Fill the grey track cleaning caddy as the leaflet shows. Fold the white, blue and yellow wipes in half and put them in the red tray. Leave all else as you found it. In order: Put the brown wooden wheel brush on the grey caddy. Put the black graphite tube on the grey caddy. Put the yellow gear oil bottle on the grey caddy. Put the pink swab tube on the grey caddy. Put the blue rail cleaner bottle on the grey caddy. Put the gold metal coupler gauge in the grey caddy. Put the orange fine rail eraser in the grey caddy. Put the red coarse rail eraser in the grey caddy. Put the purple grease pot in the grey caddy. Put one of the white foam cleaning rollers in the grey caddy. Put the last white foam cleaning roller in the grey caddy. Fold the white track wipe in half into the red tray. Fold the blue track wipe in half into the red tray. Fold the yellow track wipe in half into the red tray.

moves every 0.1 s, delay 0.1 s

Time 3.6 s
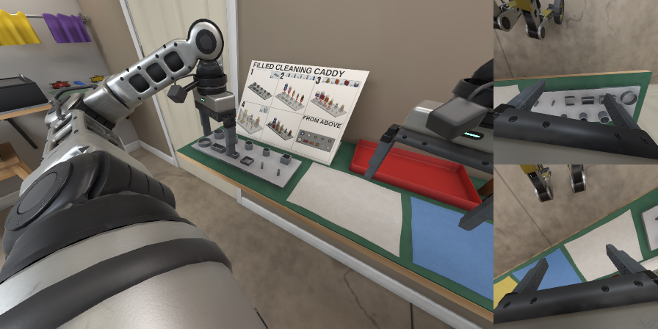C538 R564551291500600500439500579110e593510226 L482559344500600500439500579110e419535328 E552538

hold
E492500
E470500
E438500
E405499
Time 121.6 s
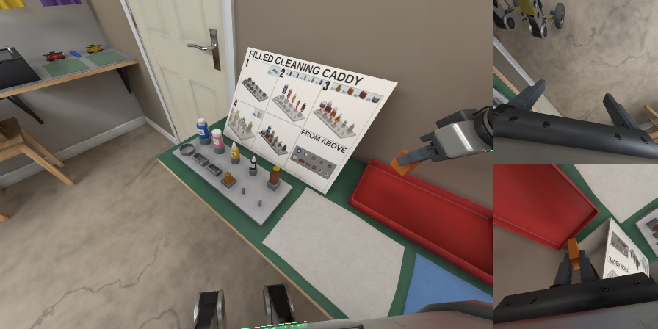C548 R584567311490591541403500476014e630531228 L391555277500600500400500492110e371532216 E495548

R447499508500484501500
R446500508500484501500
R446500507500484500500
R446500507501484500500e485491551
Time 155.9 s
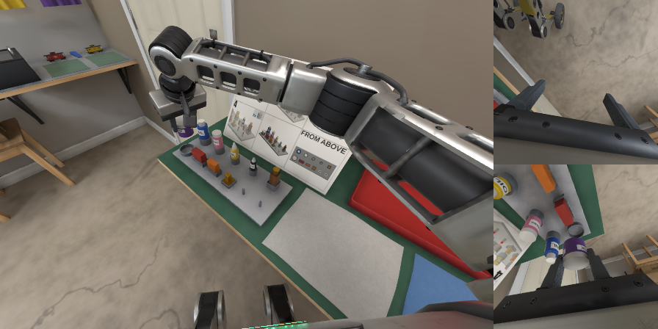C548 R454572351473590534421500438043e535532307 L391555277500600500400500492110e371531215 E495548

R493534509
R499531504e497512499
R501524501
R501517500
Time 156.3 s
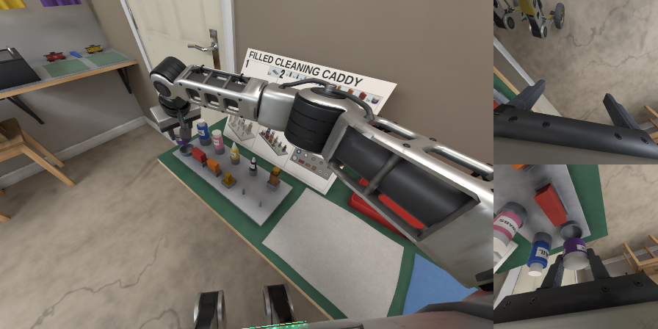C548 R449584355473590535421500438043e528537304 L391555277500600500400500492110e371531215 E495548

R500510500
hold
hold
hold
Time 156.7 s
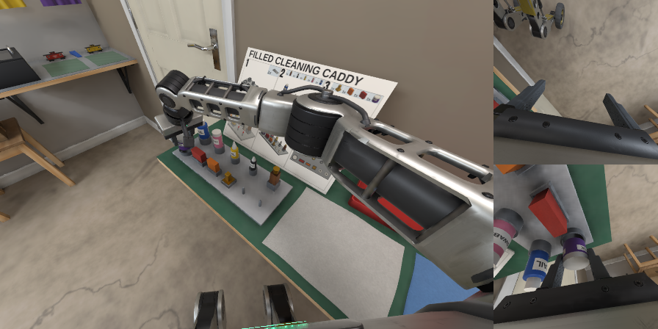C548 R449589355473590535421500438043e528539304 L391555277500600500400500492110e371531215 E495548

hold
R501501500
R502502500
R501504500
R500504500
hold
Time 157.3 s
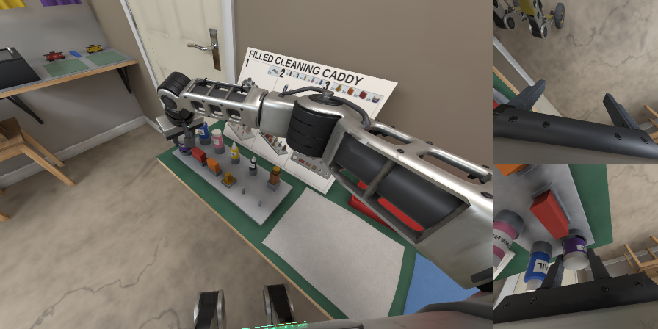C548 R449590355473590535421500438043e529539304 L391555277500600500400500492110e371531215 E495548

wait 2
R500501500
R500502500
R500504500
R500505500
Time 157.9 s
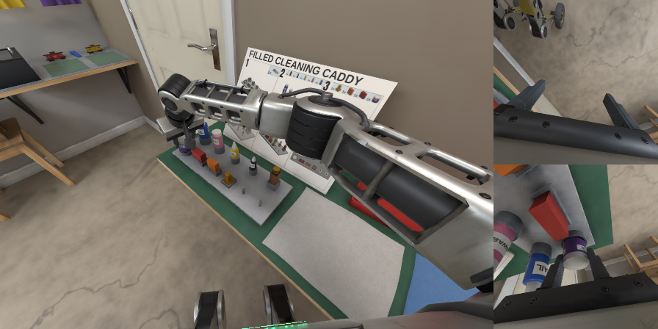C548 R449591355473590535421500438043e529540304 L391555277500600500400500492110e371531215 E495548

R500506500
R500506500
R500506500
R500505500
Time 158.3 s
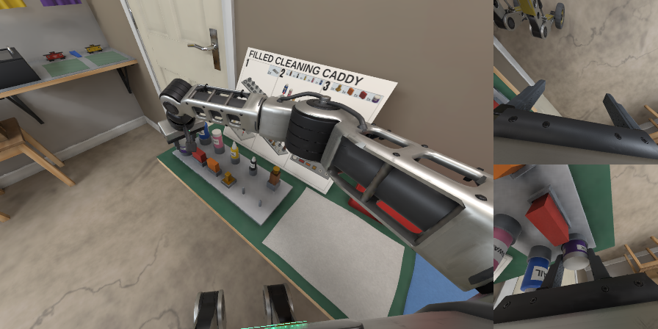C548 R449593355473590535421500438043e528541303 L391555277500600500400500492110e371531215 E495548

R500503500
hold
hold
R500502499499500500511
hold
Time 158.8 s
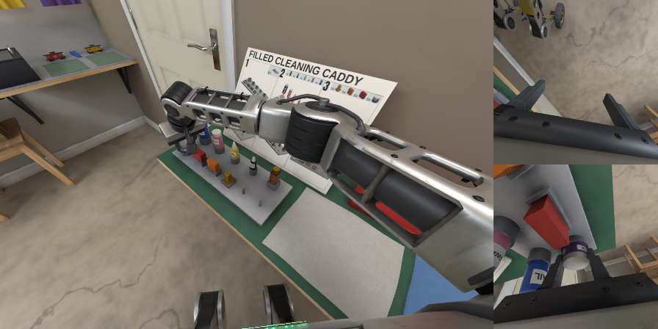C548 R449594355473590535421500438043e528542303 L391555277500600500400500492110e371531215 E495548

hold
hold
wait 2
R500490500
R500480500
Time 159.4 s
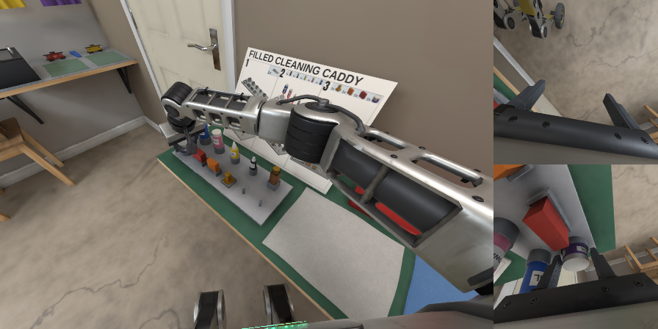C548 R449595355473590534421500438054e528542303 L391555277500600500400500492110e371531215 E495548

R500471501
R501466500500500500495
R506462496
R515462491500500500495e522479509
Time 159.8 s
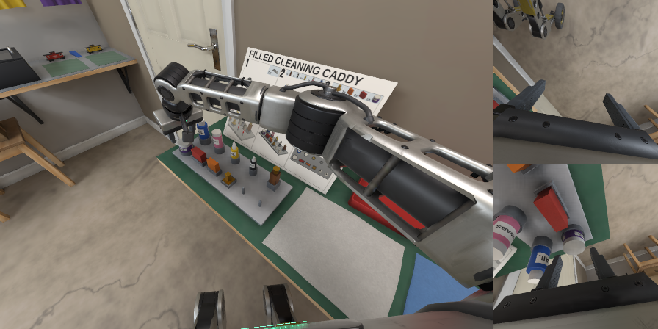C548 R449584355473590534421499438049e529537304 L391555277500600500400500492110e371531215 E495548

R528473484e537486512
R539486476
R544493473
R546495473
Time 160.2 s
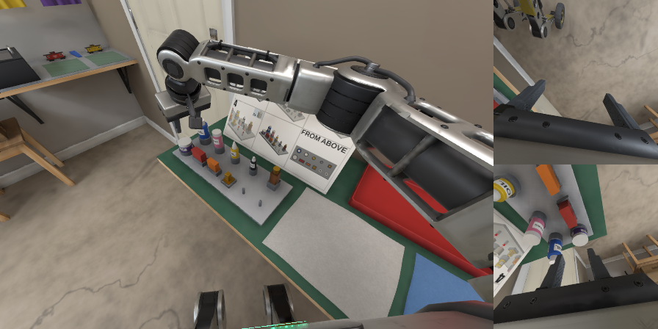C548 R460572348473590534421500438044e544531308 L391555277500600500400500492110e371531215 E495548

R546496474
R547496476
R548497478499501499500e547497494
R549499479499502499500
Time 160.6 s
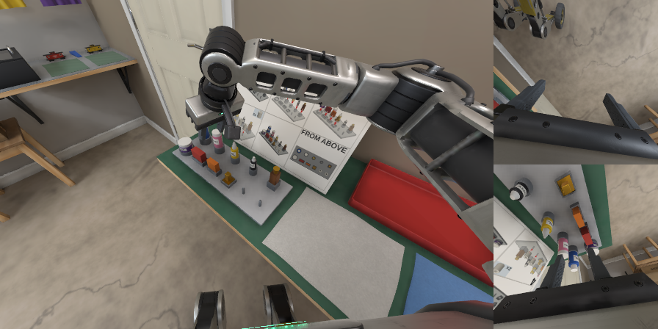C548 R480569337472590535421500438044e565532309 L391555277500600500400500492110e371531215 E495548

R550499481499504499500
R550499482499505499500
R551500483499505499500
R551501484498505500500
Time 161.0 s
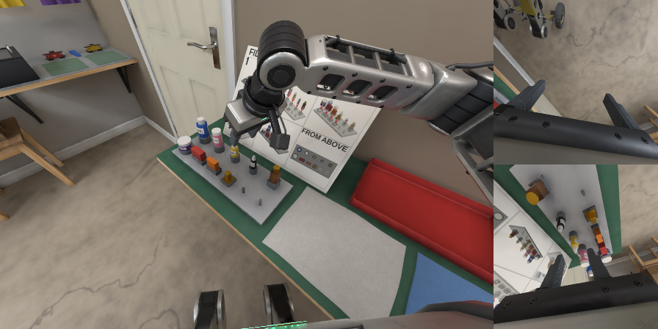C548 R501567329475590536418500442044e585531304 L391553277500600500400500492110e371531216 E495548

R552501485498505500500
R552501486499504499500e544497466
R551501487499504499500
R551501487499505499500
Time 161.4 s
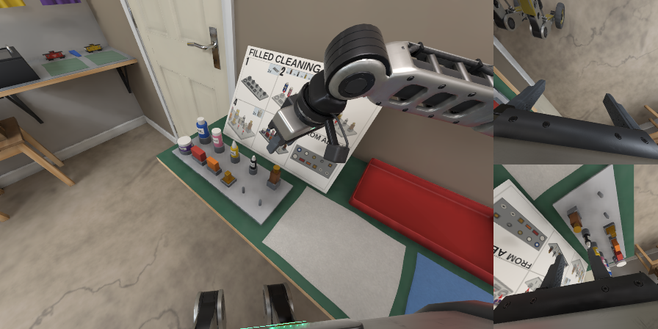C548 R523568322478591536415500448044e605532291 L391554277500600500400500492110e371531215 E495548

R552502488498507499500
R552501489498510499500
R553500489498514499500
R553500489497516499500
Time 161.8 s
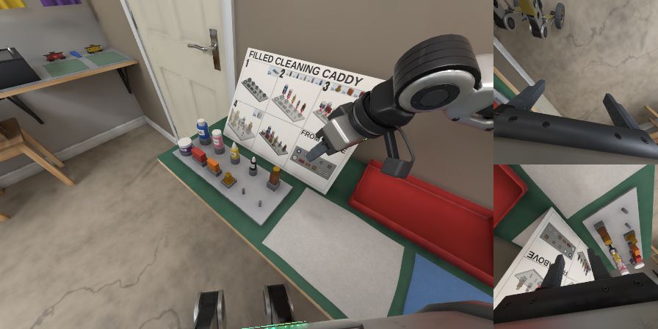C548 R545569317482591537410500457044e621531271 L391555277500600500400500492110e371531215 E495548

R553501489497516500500
R553501490497516500500
R553500490497516499500
R553500490497515499500
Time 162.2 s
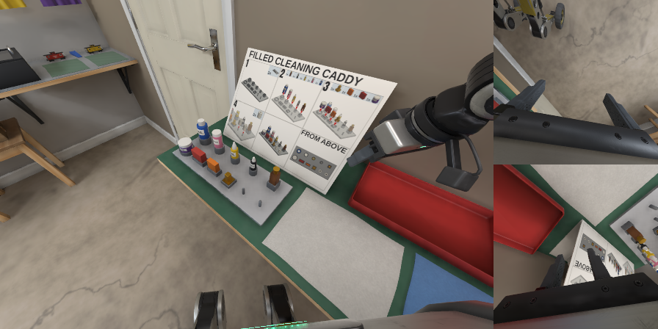C548 R568569312491593536402498480044e629529248 L391555277500600500400500492110e371531215 E495548

R553500488498515499500e502497455
R552500487498515499500
R551501484497515499500
R551501482497516500500
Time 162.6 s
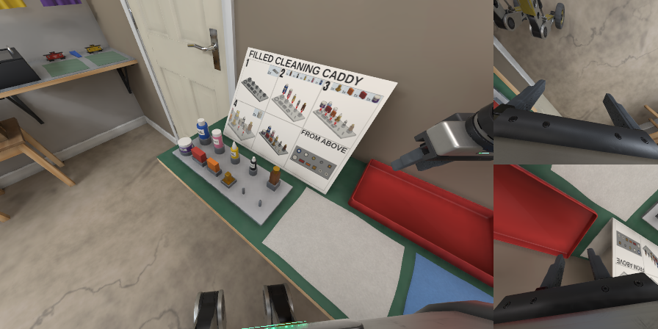C548 R590568307500594534400499502044e630526229 L391555277500600500400500492110e371531215 E495548

R550500479498516500500
R548500476497516500500
R547500473497517501500e490500468
R545500472498517501500
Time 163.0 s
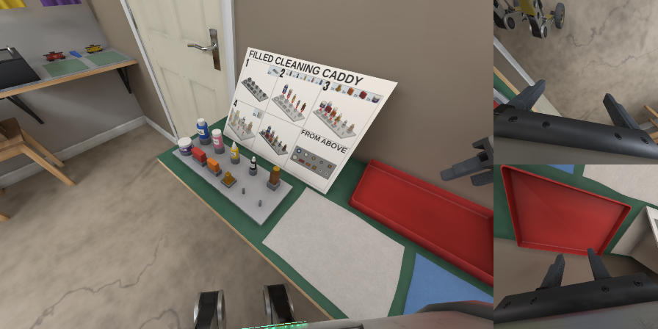C548 R612569298507595529403499526044e627524213 L391555277500600500400500492110e371531215 E495548

R544501470498517501500
R542501467497517501500
R541500465497517501500
R540500465497516501500e488499479
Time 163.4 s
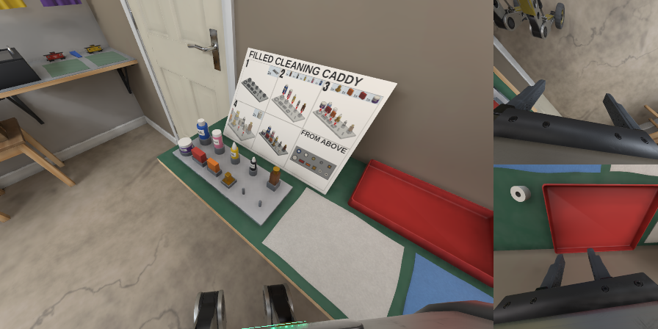C548 R631569285511597524413498549044e622524200 L391555277500600500400500492110e371531215 E495548

R539501466497517501500e490501483
R538501467498518501500
R537502467498518501500
R536504468497517502500
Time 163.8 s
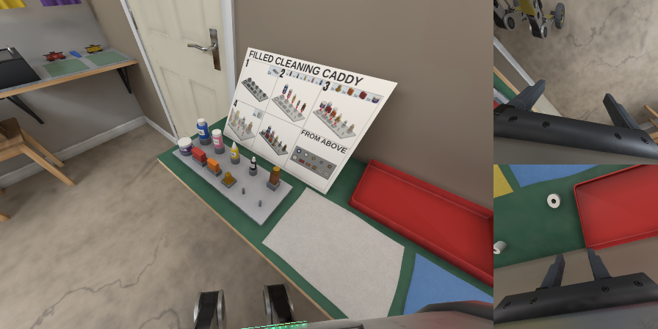C548 R648569270515597517428499570044e617523193 L391555277500600500400500492110e371531215 E495548

R536505468498514501500
R536507468498511500500
R537509467499507500500
R538512467499504500500
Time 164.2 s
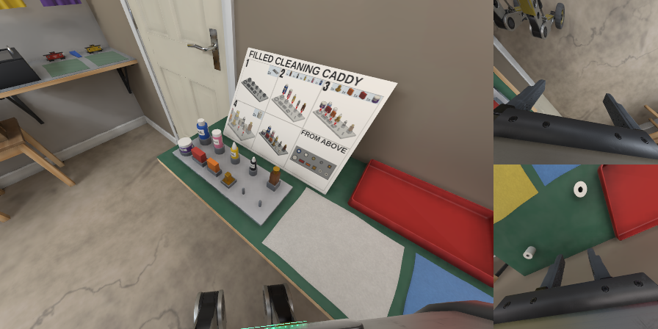C548 R663572256515598511445500583044e615522190 L391555277500600500400500492110e371531215 E495548

R537515467500503500500e501510500
R536517468500503500500
R536519468500503500500
R535521469499503500500
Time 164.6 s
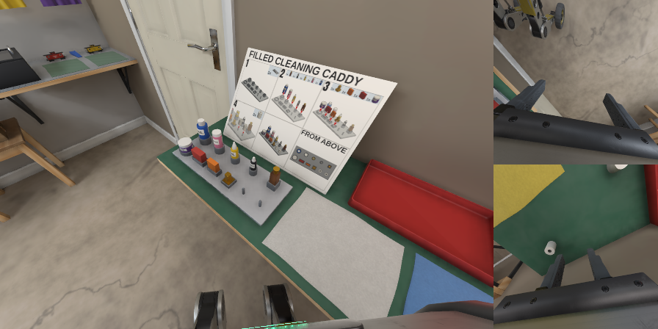C548 R679578242515598510449499586044e615525190 L391555277500600500400500492110e371531215 E495548

R528526475499502500500
R520530483
R511531492500501499500
R504529498
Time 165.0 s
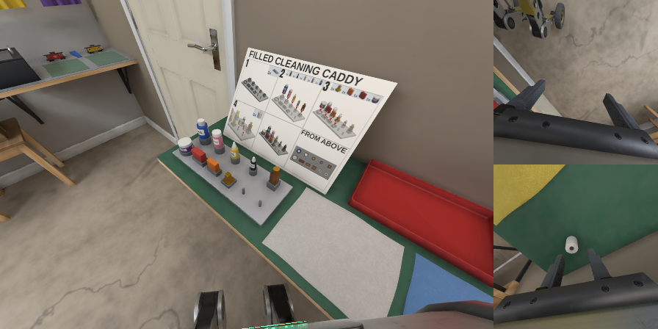C548 R691589231515599509452499588044e618530195 L391555277500600500400500492110e371531215 E495548

R500524500
R499517500
R500509500
hold
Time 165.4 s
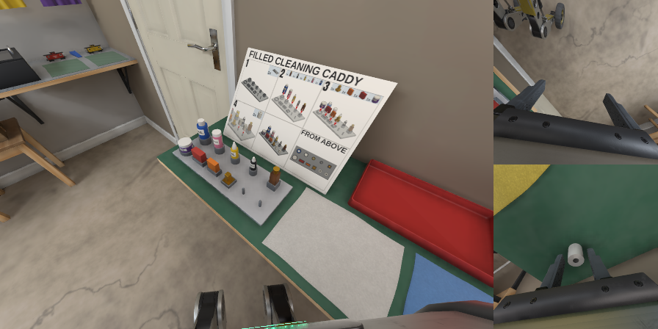C548 R692599230515598508453500588044e619534196 L391555277500600500400500492110e371531215 E495548

hold
hold
R500500500500500500497
hold
R500500500500500500497
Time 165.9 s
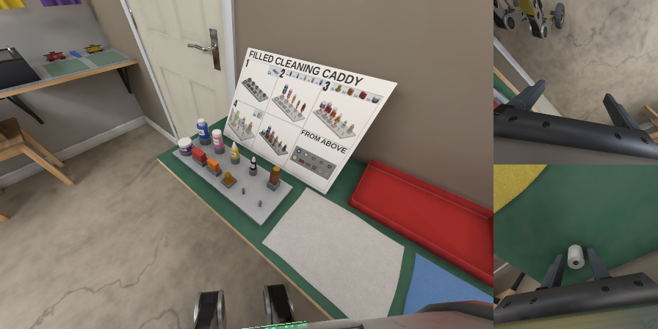C548 R692600230516598508453500588041e619535196 L391555277500600500400500492110e371531215 E495548

hold
R500499500500500500497
hold
R500500500500500500497
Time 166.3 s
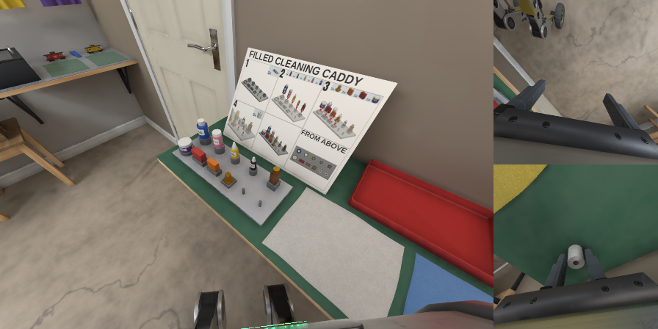C548 R692600230516598508453500588035e619535196 L391555277500600500400500492110e371531215 E495548

hold
R500500500500500500497
hold
R500500500500500500497
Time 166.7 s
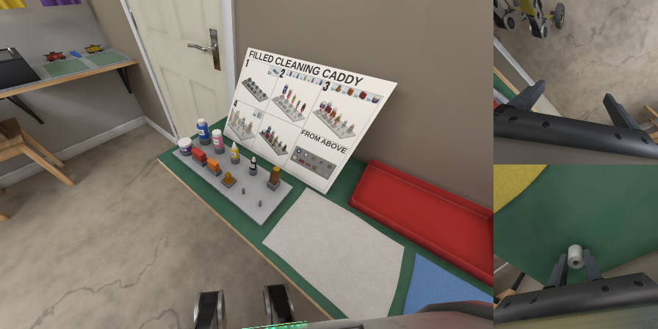C548 R692600230516598508453500588029e619535196 L391555277500600500400500492110e371531215 E495548

hold
R500500500500500500497
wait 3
R500491500
R500481500
R499472500
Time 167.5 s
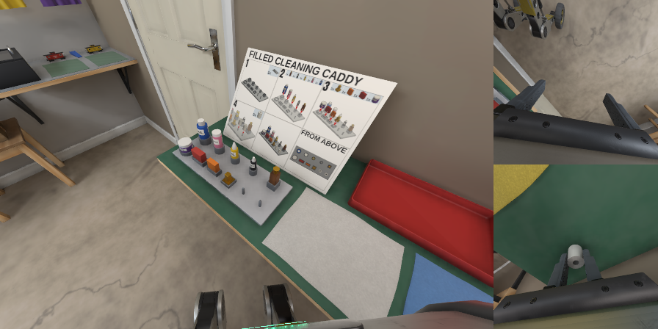C548 R692597230516598508453500588027e619534195 L391555277500600500400500492110e371531215 E495548

R498468502
R490466509500499500500
R481467517
R471474524500498500500
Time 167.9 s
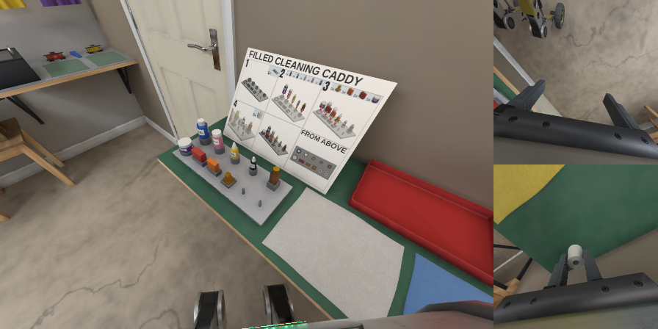C548 R689583233516598509452500588027e618528194 L391555277500600500400500492110e371531215 E495548

R465481529500497501500
R463485532500497501500
R463487533500497500500
R462489533500497500500
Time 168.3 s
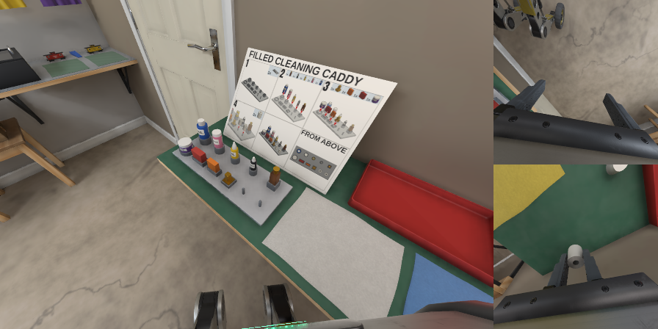C548 R675575245515598509449500586027e615524190 L391555277500600500400500492110e371531215 E495548

R462491533500496501500e502499503
R462493533500493501500
R463495533501490501500
R464496532501486500500
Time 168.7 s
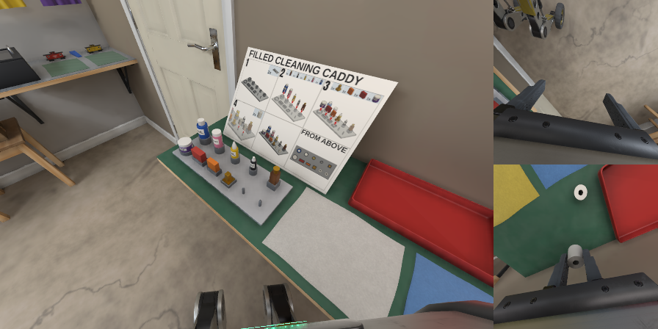C548 R658571259514598510442501581027e615522191 L391555277500600500400500492110e371531215 E495548

R463498533500483500500
R462499534500483501500
R462499535500483501500
R462499535500484500500e513503521
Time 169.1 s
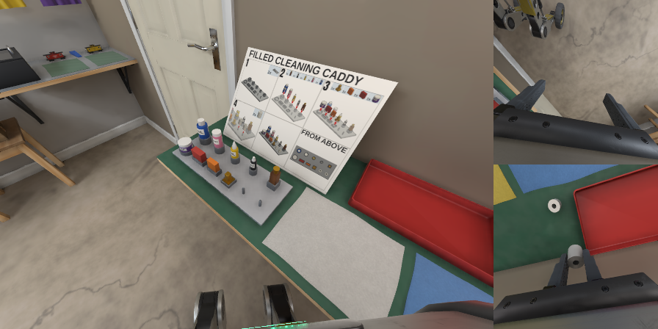C548 R642570274511599513424500565027e619521195 L391555277500600500400500492110e371531215 E495548

R461500534500484500500e514506526
R460500533500484500500
R459500532500484501500
R457500530500484501500
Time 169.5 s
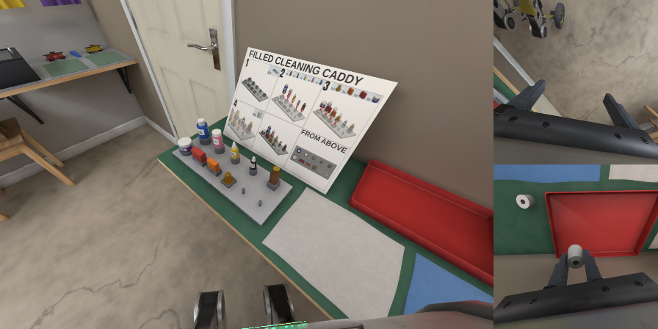C548 R625570288508599515411501545027e624523206 L391555277500600500400500492110e371531215 E495548

R456500528501484500500
R455500525501485500500
R454500523500485500500
R452500520500485501500
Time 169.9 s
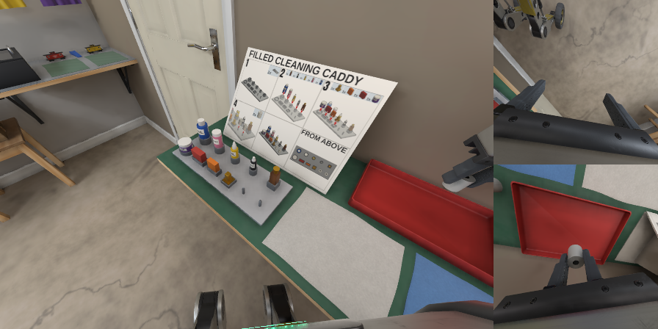C548 R606570300504598517403500524027e629524221 L391555277500600500400500492110e371531215 E495548

R451500518500485501500
R450500515500485500500
R450500513500485500500
R449500510500485500500
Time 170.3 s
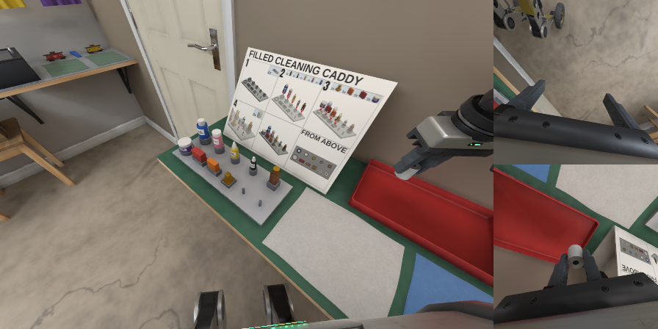C548 R585570307501599517400500501027e630527240 L391555277500600500400500492110e371531215 E495548

R449500509500485501500
R449500508500485501500e485506549
R449500508500484500500e481503549
R449500507501483500500
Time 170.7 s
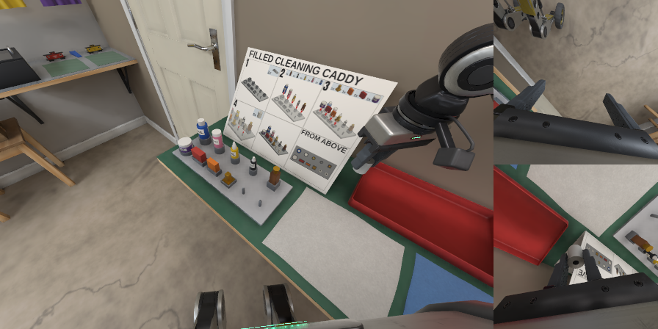C548 R563570311496599517402500479027e626531261 L391555277500600500400500492110e371531215 E495548

R449501506500483501500
R449501504500486501500
R449501503500490500500
R449501502500493500500
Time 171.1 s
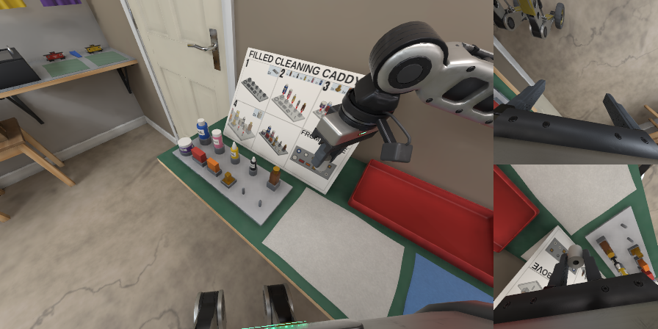C548 R541570313493599515410500457027e614533281 L391555277500600500400500492110e371531215 E495548

R448501501500495501500
R448502498501496501500e456497532
R449502496501496500500
R450502496500495500500
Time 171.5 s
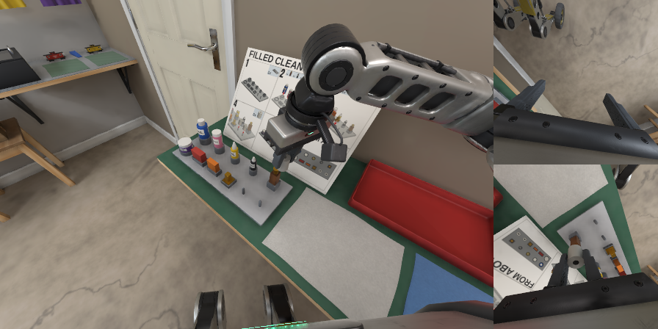C548 R519571313492598515413500451027e596534298 L391555277500600500400500492110e371531215 E495548

R451505496500495501500
R461514497500496501500
R474524497
R487529498
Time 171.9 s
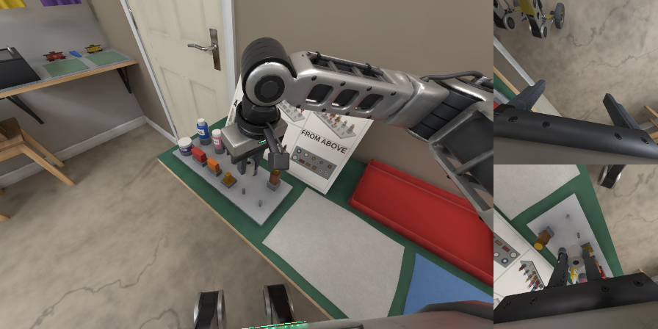C548 R500575312491599514416500445027e577534306 L391555277500600500400500492110e371531215 E495548

R496528500
R500523500
R501517500
R501509500
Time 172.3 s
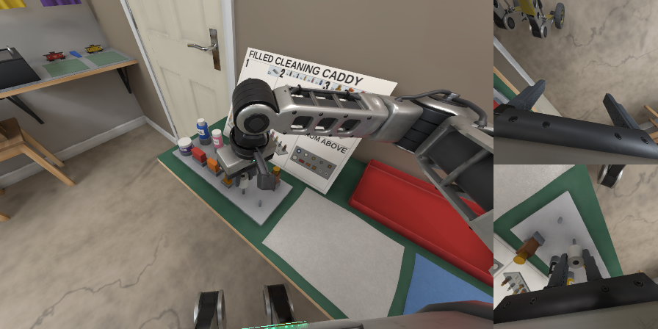C548 R498586311490598514416500445027e575541306 L391555277500600500400500492110e371531215 E495548

R500503500
hold
hold
R500501500
R500502501
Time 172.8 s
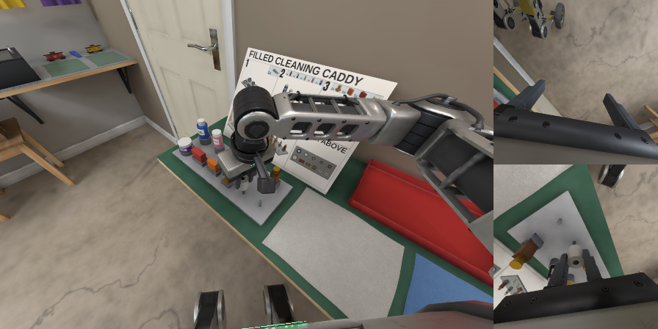C548 R498588311490598514416500445027e575542306 L391555277500600500400500492110e371531215 E495548

R500504501
R500504500
R500503500
hold
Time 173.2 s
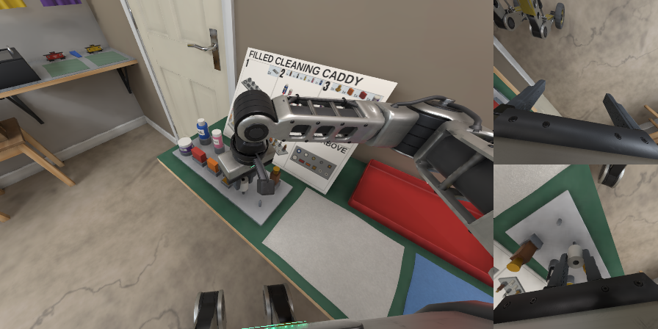C548 R498590312490598514416500445027e575543306 L391555277500600500400500492110e371531215 E495548

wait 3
R501501500
R501504500
R500506499
R500507500
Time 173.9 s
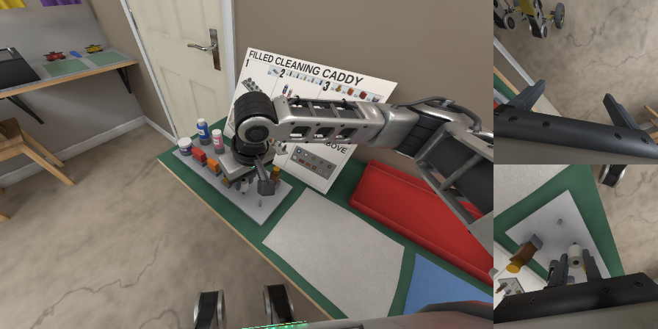C548 R498590312490598514416500445027e576543305 L391555277500600500400500492110e371531215 E495548

R500507500
R500507500
R500506500
R500506500
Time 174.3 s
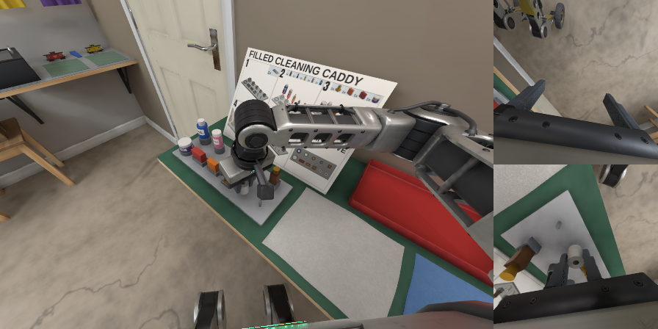C548 R498593311490598514416500445027e576545305 L391555277500600500400500492110e371531215 E495548

R500507500
R500507500
R500506500
hold
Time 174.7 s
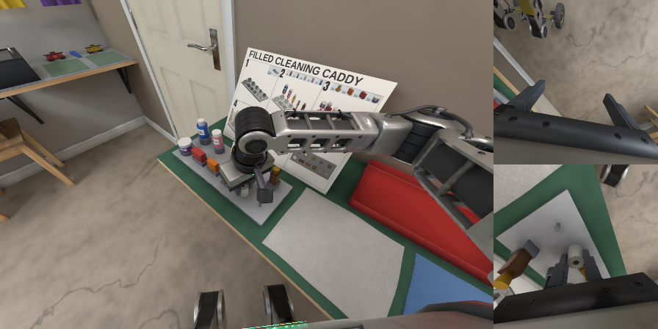C548 R498596311490598514416500445027e576547305 L391555277500600500400500492110e371531215 E495548

R500501500
hold
hold
R500501500500500500513
hold
